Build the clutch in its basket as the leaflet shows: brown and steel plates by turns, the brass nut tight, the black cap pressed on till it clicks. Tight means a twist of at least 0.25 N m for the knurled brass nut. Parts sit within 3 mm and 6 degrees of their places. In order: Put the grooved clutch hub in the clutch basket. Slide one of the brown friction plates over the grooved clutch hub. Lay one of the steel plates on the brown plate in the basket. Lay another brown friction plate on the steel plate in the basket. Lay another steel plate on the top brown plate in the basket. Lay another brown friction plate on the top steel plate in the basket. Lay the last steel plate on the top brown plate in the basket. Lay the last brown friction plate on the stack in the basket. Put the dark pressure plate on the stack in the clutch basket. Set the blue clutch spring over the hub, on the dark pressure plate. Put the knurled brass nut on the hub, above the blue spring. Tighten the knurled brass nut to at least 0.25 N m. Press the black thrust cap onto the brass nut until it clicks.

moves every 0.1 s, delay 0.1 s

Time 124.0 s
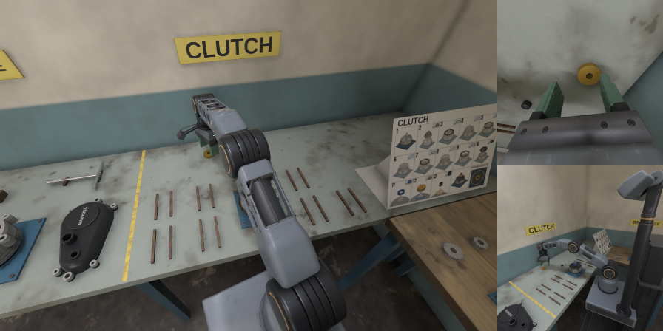C546 R459644415498600498430500571062e496584339 E477546

R495507507503496498500
R498506504
hold
R500502501
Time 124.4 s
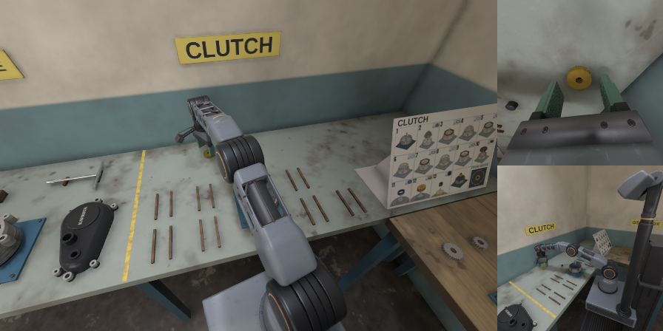C546 R457647417500600500427499569062e494588341 E477546

hold
hold
R500499500500499500500
hold
hold
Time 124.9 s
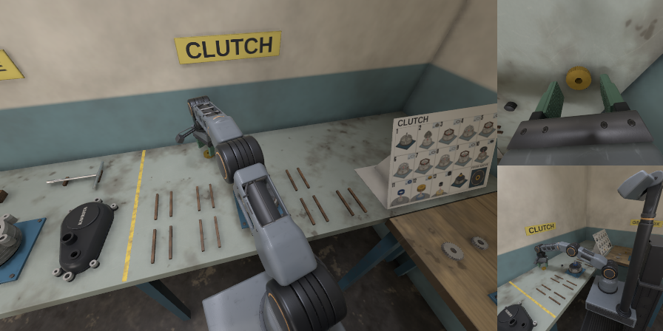C546 R457647417499600500427499568062e494588341 E477546

hold
R499506498
R499511497
R499512497
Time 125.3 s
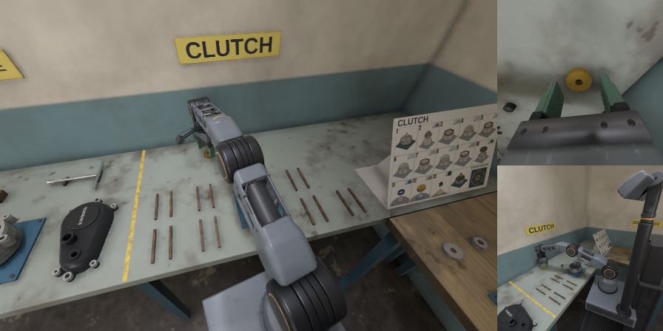C546 R457649416499600500427499568062e494588341 E477546

R500510499
R500508500
R500505500
hold
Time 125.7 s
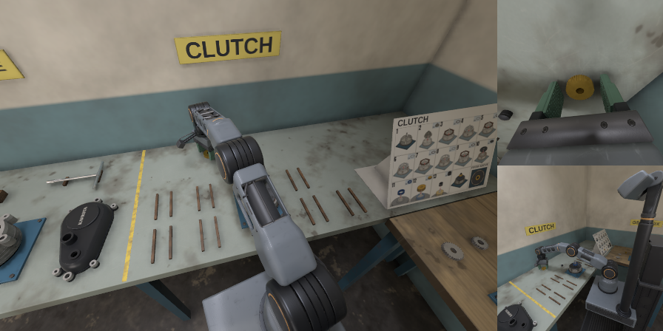C546 R457653416499600500427499568062e494588341 E477546

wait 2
R500500500500500500460
R500500500500500500460
R500500500500500500460
R500500500500500500460
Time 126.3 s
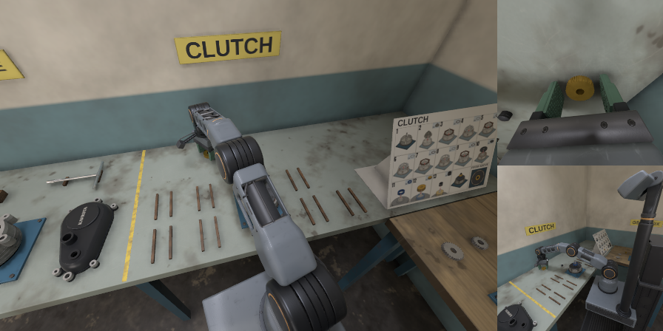C546 R457653416499600500427499568052e494588341 E477546

R500500500500500500460
R500500500500500500490
R500500500500500500490
R500500500500500500490
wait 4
R501492499
R504483496500498500500
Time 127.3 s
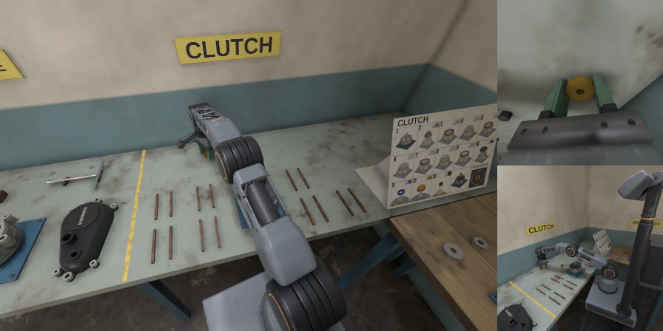C546 R457653416500600500427499568043e494588340 E477546

R511476487500494501500
R519476478500490500500
R525477470500487500500
R529479465500485500500
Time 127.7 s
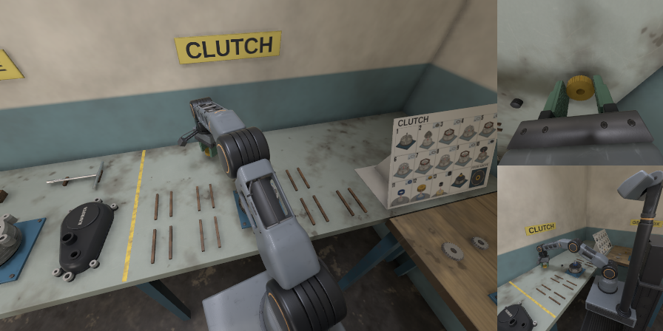C546 R462643409499600501420499560043e499571333 E477546

R531480463500483500500
R530481463499483499500
R530481464499483499500
R530481464500483500500
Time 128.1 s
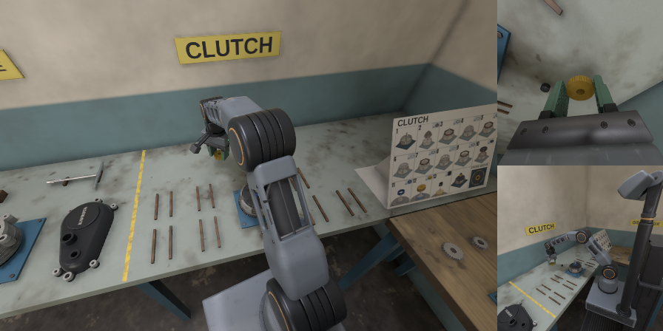C546 R475635394499600501408499539043e508554318 E477546

R530481463500484500500
R530481464499484499500
R531481464499483499500
R530481464499483500500
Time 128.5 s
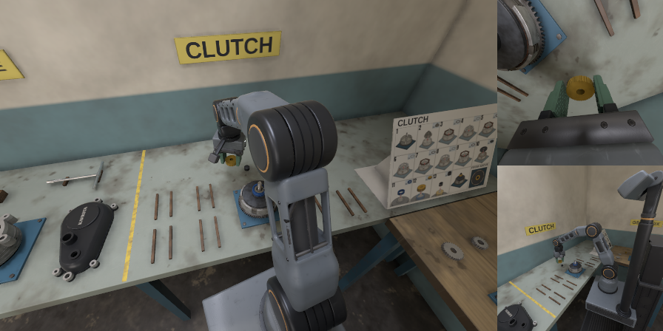C546 R488627378499600501401499515043e517544302 E477546

R530481464500483500500
R530482465500483499500
R528487467499485499500
R525492471499487499500
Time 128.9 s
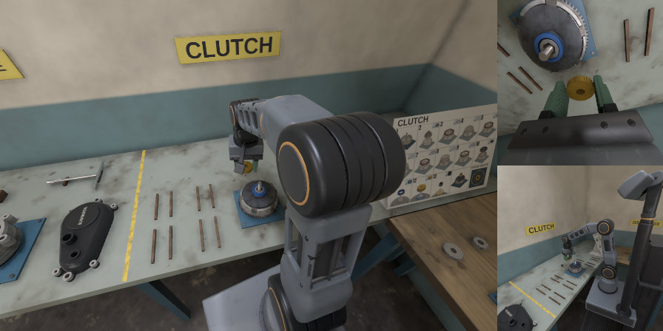C546 R501620363499600501400499490043e524540284 E477546

R519499478500489500500
R513504484500492500500
R506506492
R502505498
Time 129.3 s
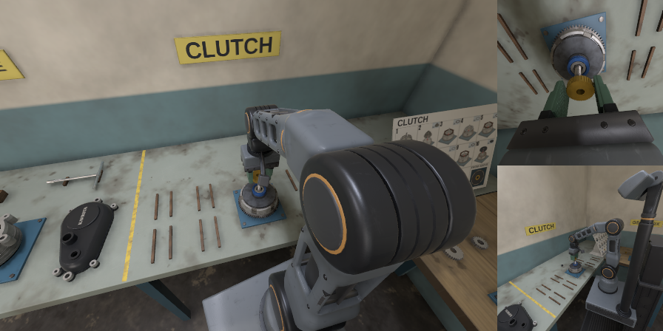C546 R508620354499600501403499476043e526539277 E477546

R501503500
hold
hold
hold
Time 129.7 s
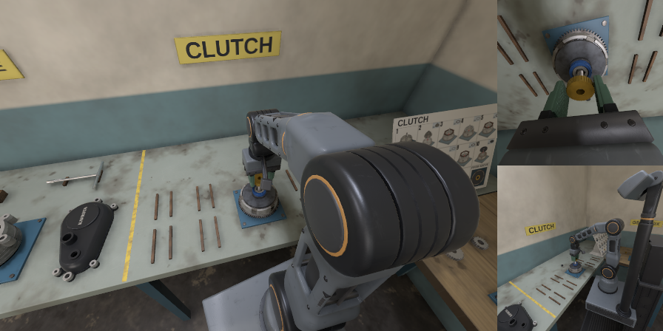C546 R508622354499600501403499477043e526539277 E477546

hold
R500501500501500500500
R500503499502500499500
R501504499503500499500
R501505500
R501506500
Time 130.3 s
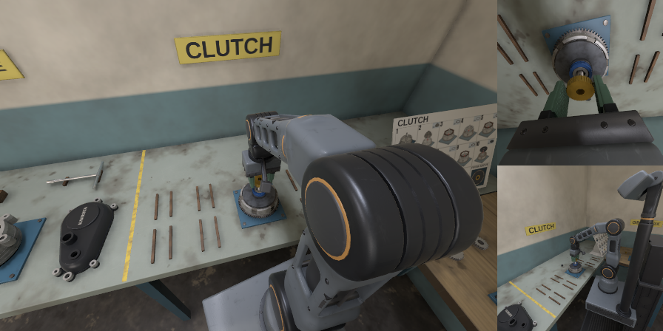C546 R508623354500600504403501477043e526539276 E477546

R501509500
R501500500
hold
hold
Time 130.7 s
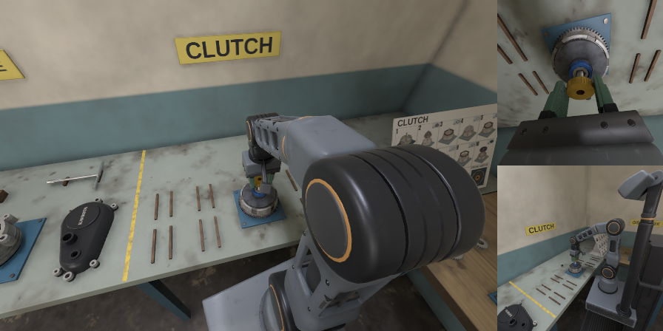C546 R508623354500600504403501477043e526539276 E477546

hold
hold
hold
R500498500503500501500
R500497499506500502500
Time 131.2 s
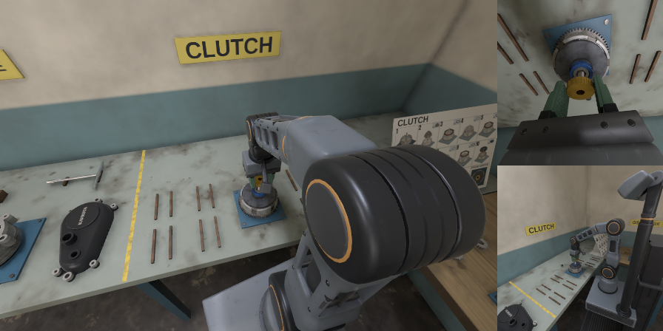C546 R508623354500600504403501477043e526539275 E477546

R500498498508500502500
R499499499507500502500
R499499500505500501500
R500499500503500501500
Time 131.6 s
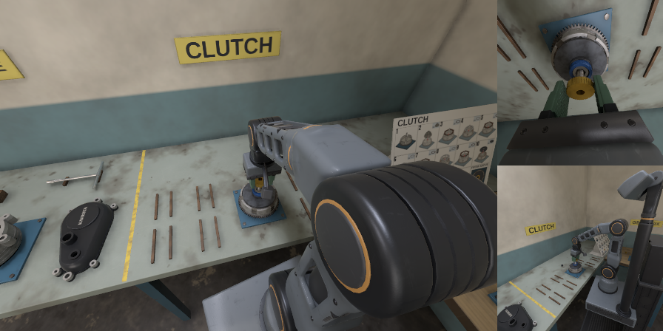C546 R508622353497599514403500477043e528539270 E477546

hold
hold
hold
R500500500
R499501500501500500500
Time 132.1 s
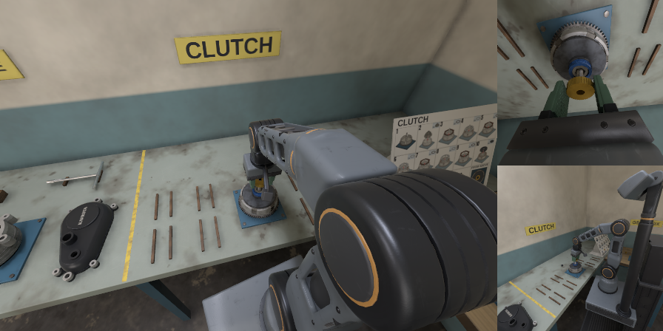C546 R508622353496599516403500477043e528540269 E477546

R499502500
R500502500
R500503500
R500504500
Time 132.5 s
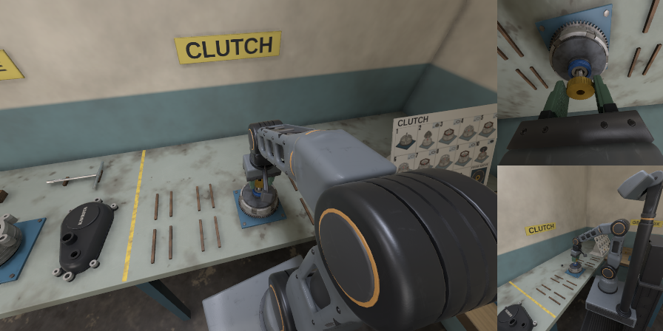C546 R508623353496599517403501477043e528540269 E477546

R500505500
R500505500
R500505500
R500505500
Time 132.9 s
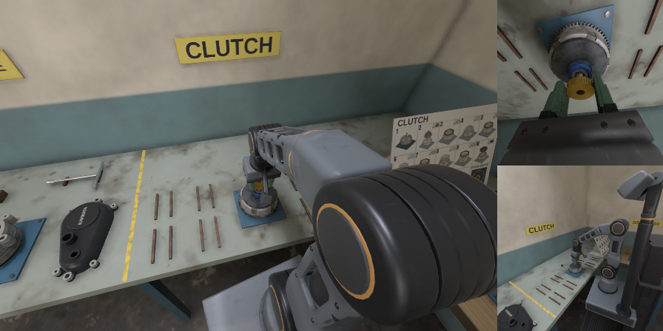C546 R508625353497599517403501477043e527539271 E477546

R500505500
R500505500
R500504500
R500504500
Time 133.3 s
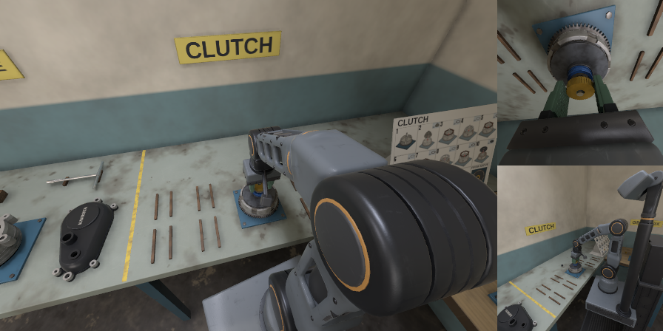C546 R508628353497599517403501477043e527539272 E477546

hold
hold
hold
R501501500500500500512
hold
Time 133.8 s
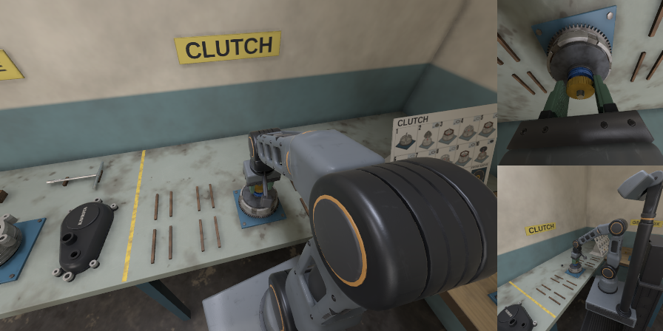C546 R508628353496599517403500477043e527539272 E477546

hold
hold
R500500500
hold
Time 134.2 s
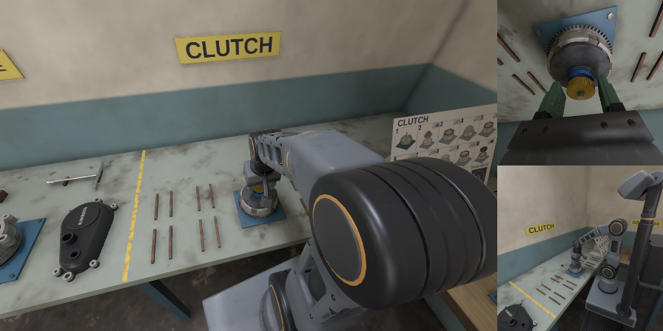C546 R508629353496599517403500477055e527539272 E477546

hold
R500500500496500499500
R500500501492500498500
R500501501490500498500
R500501501490496498500
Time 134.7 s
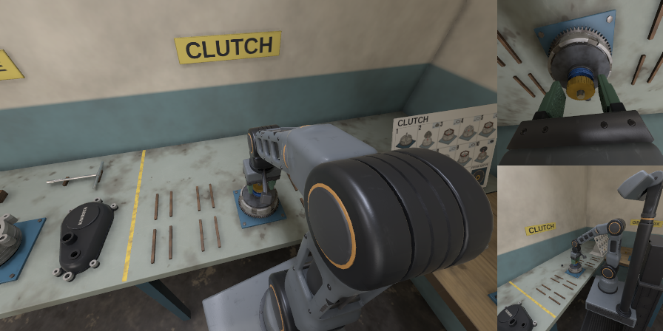C546 R508629353499600507403500477055e526539277 E477546

R500501501494477498500
R499500501498457498500
R500500499499447499500
R500500499499444499500
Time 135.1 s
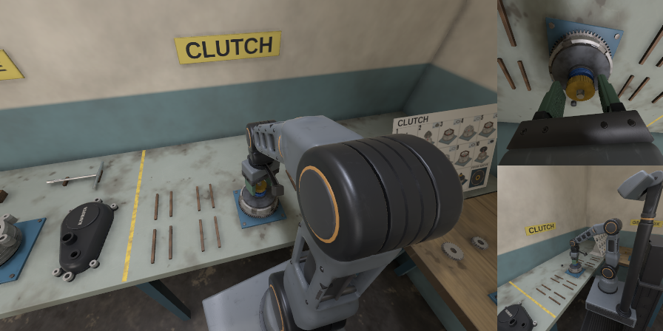C546 R508629354500600501428501431055e525539280 E477546

R500500500500443499500
R500500500500443500500
R500500500500444500500
R500500500500444499460
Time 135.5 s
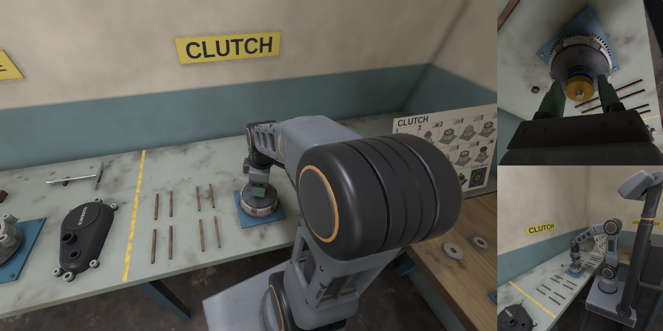C546 R508629354499600501503501400055e525539280 E477546

R500500500500444499460
R500500500500447499460
R500500500500467500500
R500500500500487500460
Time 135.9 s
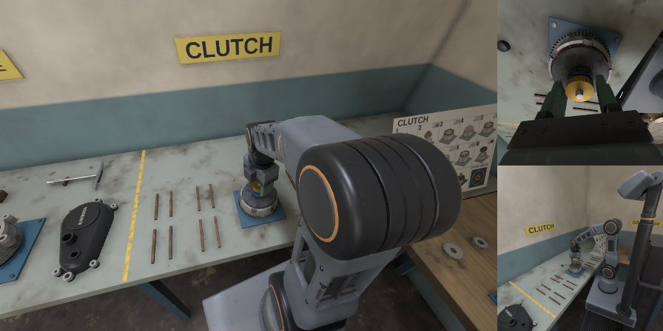C546 R508629354500600501566501425043e525539280 E477546

R501500500500498500460
R501500500500500500490
R501500500500501500490
R501500500500501500490
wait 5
R500500500500523500500
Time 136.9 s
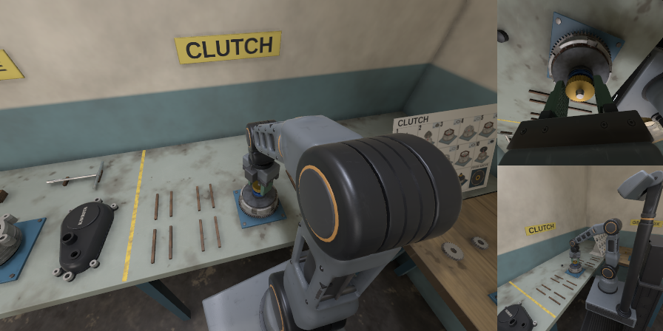C546 R508629354500600501568501426042e525539280 E477546

R500500500500546500500
R500500500500556501500
R500500500500556501500
R500500500500556501500
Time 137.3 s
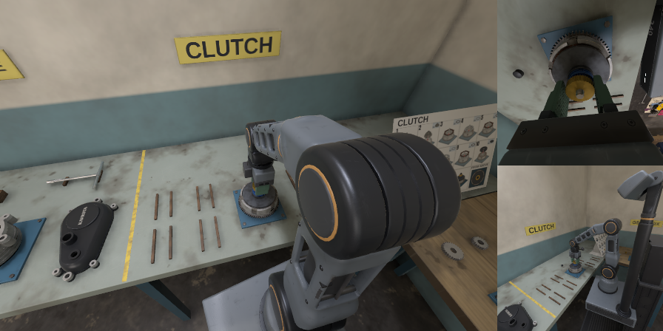C546 R508629354500600501500501400042e525539280 E477546

R500500500501557501500
R500500500501557501500
R500500500501556501500
R500500500501556501500
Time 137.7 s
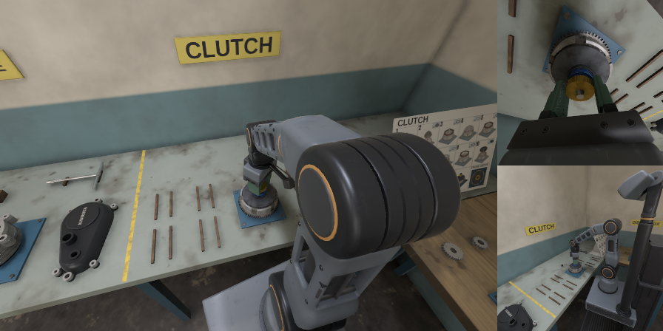C546 R508629354499600501426500433042e525539280 E477546

R500500500501556500500
R500500500500556500500
R500500500500557501500
R500500500500557501500
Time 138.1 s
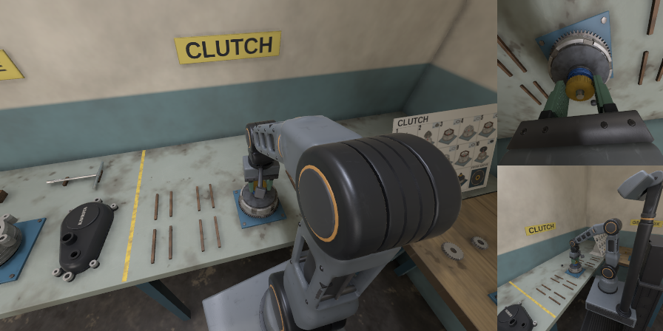C546 R508629354500600502400500509042e525539280 E477546

R500500500500556501500
R500500500501556501500
R500500500501557501500
R500500500501557502500
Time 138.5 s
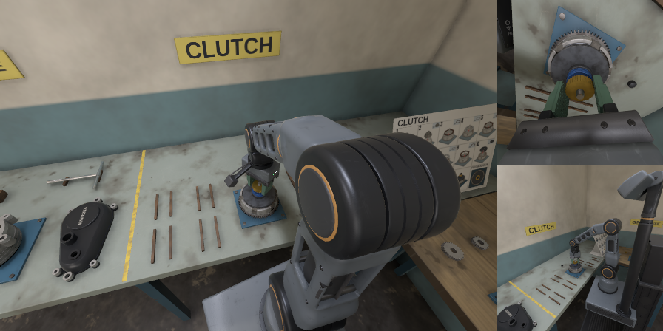C546 R508629354501600502440499580042e525539280 E477546

R500500500501556502500
R500500500501556502500
R500500500501557501500
R500500500501557501500
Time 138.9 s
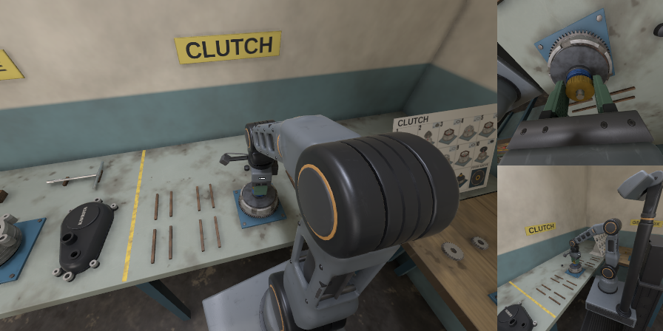C546 R508629354501600501518499598042e525539280 E477546

R500500500502556501500
R500500500502556501500
R500500500502553501513
R500500500501533500500
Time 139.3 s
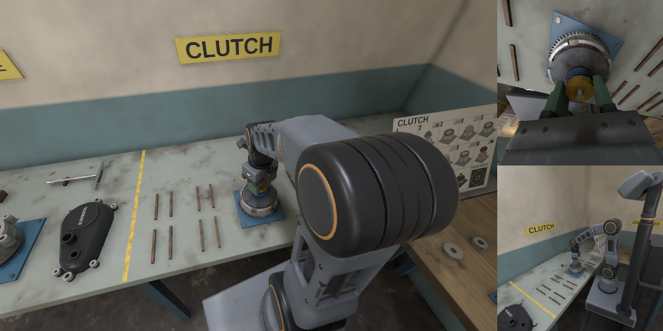C546 R508629354500600501584500555042e525539280 E477546

R500500500501512500500
R500500500501502500500
hold
hold
